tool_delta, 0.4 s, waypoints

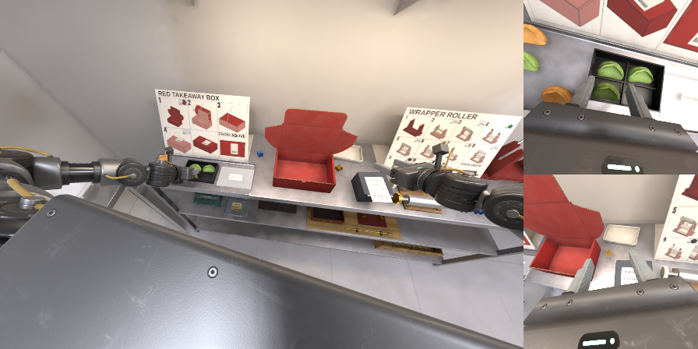R 430 500 365, -17 58 80, 98 0 21, 63. L -322 675 458, 10 79 61, 99 -1 -15, 56. Base. Head 17 57. Camera 728, 0 84 54, 100 0 0

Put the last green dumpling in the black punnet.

R500500500 L516461471500505501500 B500500500 E500500
